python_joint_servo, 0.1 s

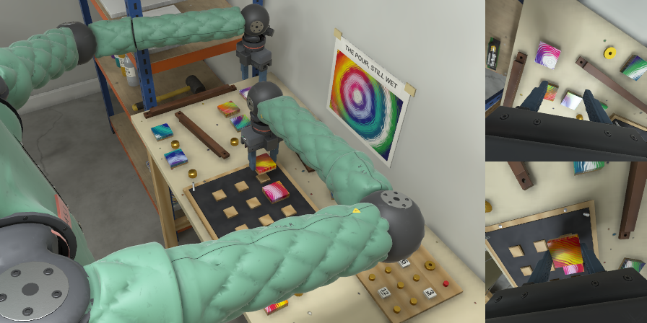R joints 77 8 -97 90 -103 81 -2, 690 214 83, -1 0 -100, 100 -6 -1, 53. L joints 54 54 -54 83 69 -92 32, 847 510 111, -1 -1 -100, 17 -98 1, 68. Torso joints 780. Base. Camera 144 -589 1029, 37 61 -70, 85 -52 -1
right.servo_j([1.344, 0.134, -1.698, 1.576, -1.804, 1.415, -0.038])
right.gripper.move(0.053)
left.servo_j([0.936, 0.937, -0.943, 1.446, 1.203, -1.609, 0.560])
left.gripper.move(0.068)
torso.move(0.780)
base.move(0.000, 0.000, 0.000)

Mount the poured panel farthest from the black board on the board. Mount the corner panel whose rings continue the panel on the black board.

right.servo_j([1.326, 0.129, -1.709, 1.559, -1.823, 1.395, -0.043])
right.gripper.move(0.043)
left.servo_j([0.962, 0.929, -0.950, 1.328, 1.198, -1.585, 0.319])
base.move(0.000, 0.000, 0.001)
